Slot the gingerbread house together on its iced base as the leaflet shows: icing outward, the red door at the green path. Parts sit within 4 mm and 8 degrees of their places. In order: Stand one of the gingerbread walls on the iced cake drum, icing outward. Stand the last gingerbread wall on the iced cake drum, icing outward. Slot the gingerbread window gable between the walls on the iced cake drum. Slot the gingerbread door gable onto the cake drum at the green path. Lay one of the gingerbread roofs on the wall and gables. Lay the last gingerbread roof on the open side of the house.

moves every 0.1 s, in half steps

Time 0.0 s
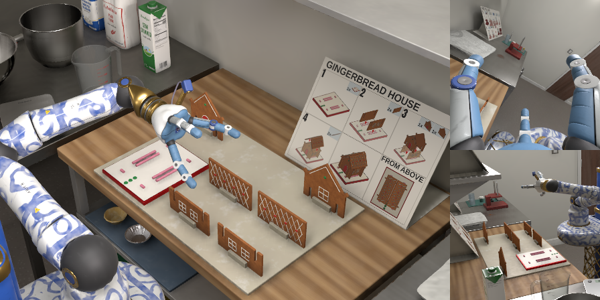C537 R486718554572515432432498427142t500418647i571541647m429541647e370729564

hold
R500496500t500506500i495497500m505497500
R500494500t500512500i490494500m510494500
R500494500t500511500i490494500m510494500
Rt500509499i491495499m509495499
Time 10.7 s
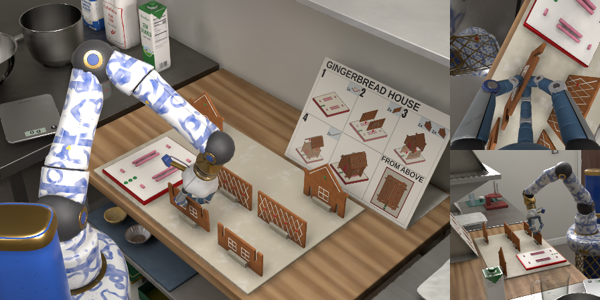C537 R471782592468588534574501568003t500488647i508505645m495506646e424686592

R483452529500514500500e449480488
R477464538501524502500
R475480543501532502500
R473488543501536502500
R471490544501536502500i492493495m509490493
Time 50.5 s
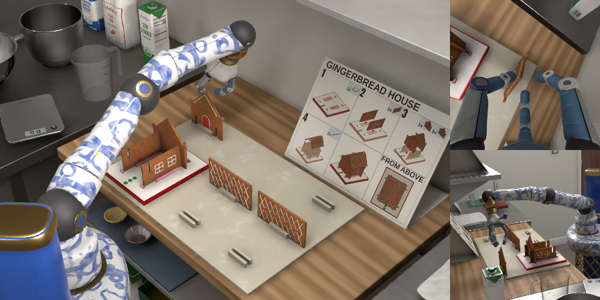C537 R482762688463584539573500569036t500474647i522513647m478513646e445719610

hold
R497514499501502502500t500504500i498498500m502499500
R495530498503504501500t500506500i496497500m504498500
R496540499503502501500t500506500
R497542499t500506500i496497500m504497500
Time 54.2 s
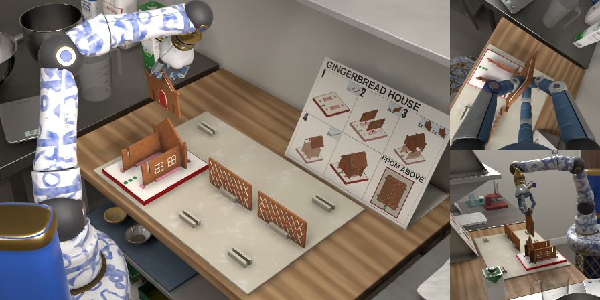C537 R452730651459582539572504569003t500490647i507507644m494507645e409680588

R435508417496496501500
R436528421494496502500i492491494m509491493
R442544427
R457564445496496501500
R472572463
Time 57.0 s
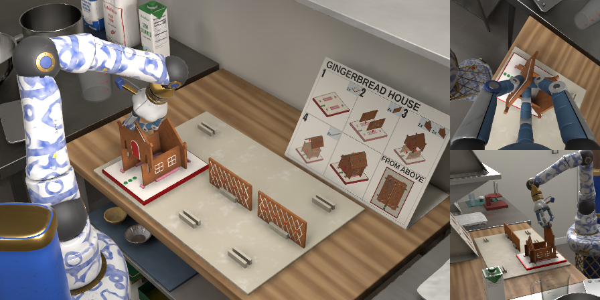C537 R436755632454582535569508572003t500490647i507507644m494507645e401671570

R500510500
R500510500
R499510498
R499510498
R502510499
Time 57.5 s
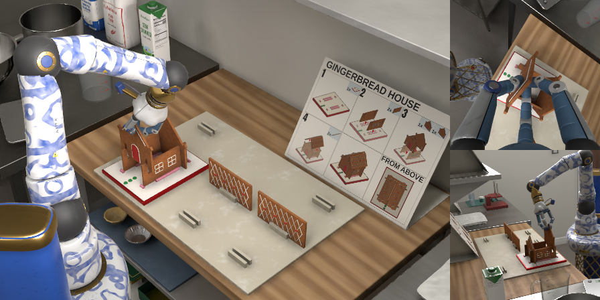C537 R436758632454582535569508572003t500490647i507507644m494507645e401672572

R502510499
R500510500
R498510501
R500510500
R502510499
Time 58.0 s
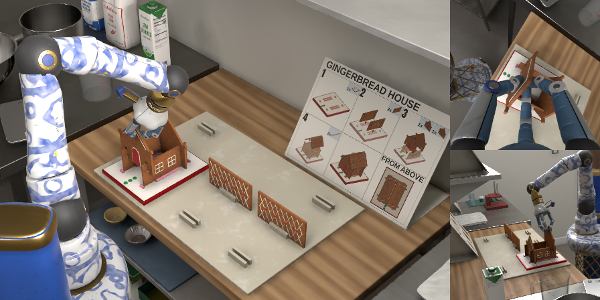C537 R436761632454582535569508572003t500490647i507507644m494507645e401673574

R500510500e496506514
R500510500
R500510500
R500510500
R500510500
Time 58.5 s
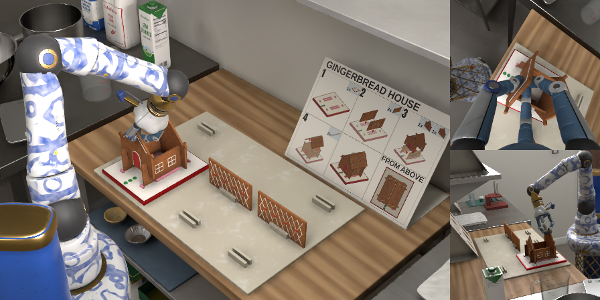C537 R436764632454582535569508572003t500490647i507507644m494507645e401674577

R500510500
R500510500
R500510500
R500510500
R499510498
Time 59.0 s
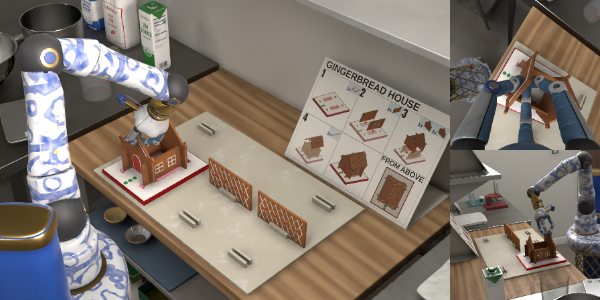C537 R436767632454582535569508572003t500490647i507507644m494507645e401675579

R499510498
R500510500
R500510500
R500510500
R500508500
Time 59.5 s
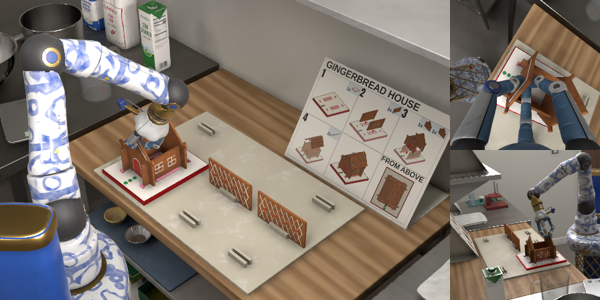C537 R436770632454582535569508572003t500490647i507507644m494507645e402676580

hold
R500502500
hold
R502502499
hold
Ri492493494m509492494
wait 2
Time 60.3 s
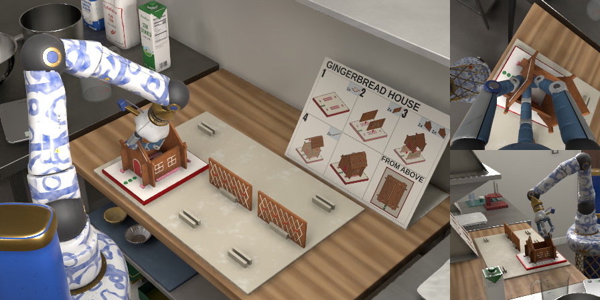C537 R436771632454582535569508572004t500490647i507507644m494507645e402676581

R500500500t500506497i496496497m505496497
Rt500499500i500499500m500499500
Ri501500500m499500500
Rt500499500i501501500m498501500
Rt500499500i502501500m498501500
Rt500498500i503501500m497501500
Rt500490499i510504501m490504501
R500496500t500487499i514506502m486506501
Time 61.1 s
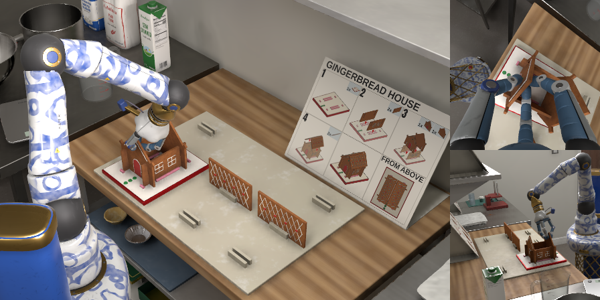C537 R436771632454582535569508572013t500484647i511509645m490509645e402676581

R500480500i511504501m489504501
R501462502t500495500i506502501m493502501
R503448501e494488472
R509442501
R530452496496500495500
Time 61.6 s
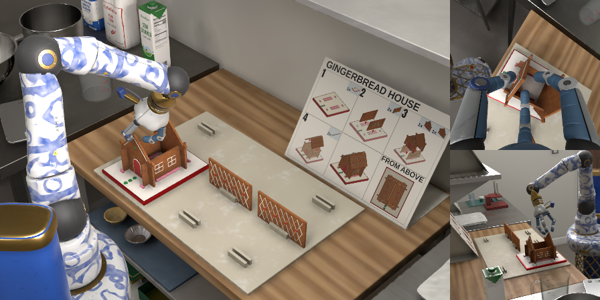C537 R437760632455582535569508572035t500474647i522513646m478513647e401673575

R557466486492500490500
R578486481488500485500
R593502476484500480500e518524551
R599514474484502478500e521530558
R598520476483502476500e526530555
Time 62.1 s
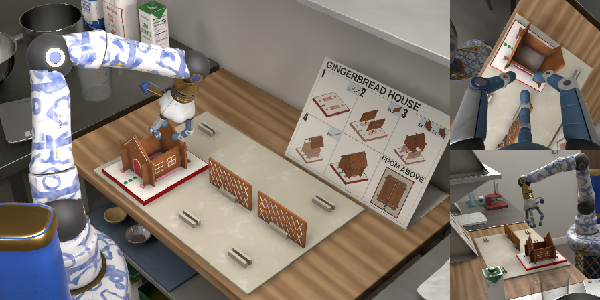C537 R458758626468591525570505571036t500474647i522513646m478513647e406677583

R597522474481502477500e531532551
R597524474481502477500e533534550
R597528474483502476500e534538547
R593534476483502476500
R586538478484502478500
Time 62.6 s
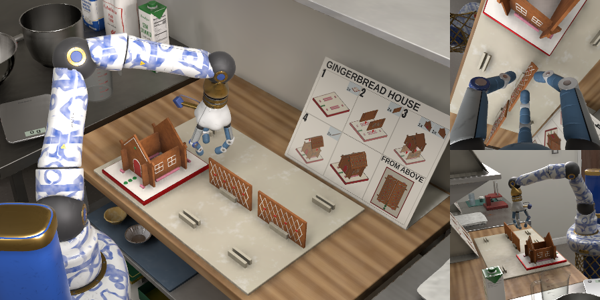C537 R485765619487599510572502569036t500474647i522513646m478513647e415687596

R576540482487502481500
R548538487492502488500
R521532495
R506518500
hold
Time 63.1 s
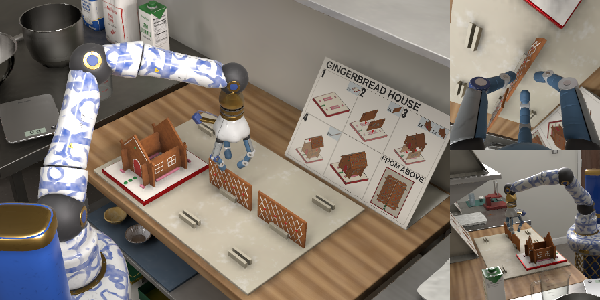C537 R497774617496600504573501568036t500474647i522513646m478513647e421693602

hold
hold
R496518501t500506500i496498500m504497500e495508510
R493536505501502497500e495514515
R492540503t500506500i496497500m504497500
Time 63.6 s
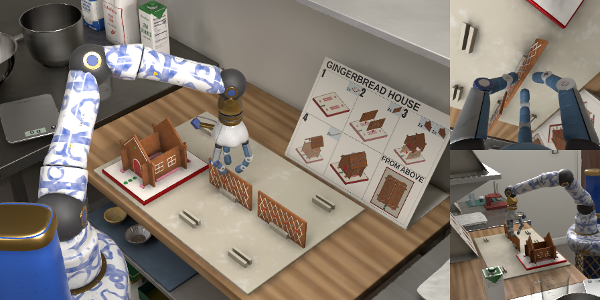C537 R496779617497600504574499568027t500479647i519511646m481511647e420694603

R495532498500500500500t500506500i496497500m505498500
R499518498t500505500i496497500m505498500
Rt500506500i496498500m505498500
Rt500506500i496498500m505497500
Rt500506500i496498500m505497500
